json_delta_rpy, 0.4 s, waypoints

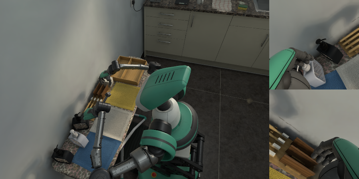R 583 -246 902, 0 0 -100, 100 -1 0, 48, tips 15 15 124, 21 79 125, 4 77 125, -12 77 122, -27 75 109. L 486 120 992, 0 0 -100, -100 0 0, 96, tips 15 12 123, 21 -106 124, 4 -106 125, -13 -107 122, -28 -104 102. Base. Camera 48 550 1903, 23 -61 -76, -95 -30 -5

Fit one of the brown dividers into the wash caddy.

{"right": {"position": {"x": 19.1, "y": 6.0, "z": -28.0}, "rotation": {"roll": 0.0, "pitch": 0.0, "yaw": 0.4}, "grip": 0.27, "thumb": {"thumb_x": 0.0, "thumb_y": 9.3, "thumb_z": 0.2}, "index": {"index_x": 0.0, "index_y": -13.2, "index_z": 0.2}, "middle": {"middle_x": 0.0, "middle_y": -11.5, "middle_z": 0.1}, "ring": {"ring_x": 0.0, "ring_y": -11.7, "ring_z": 0.0}, "little": {"little_x": -0.1, "little_y": -6.9, "little_z": 0.0}}, "left": {"position": {"x": -0.3, "y": 0.1, "z": 0.4}}}
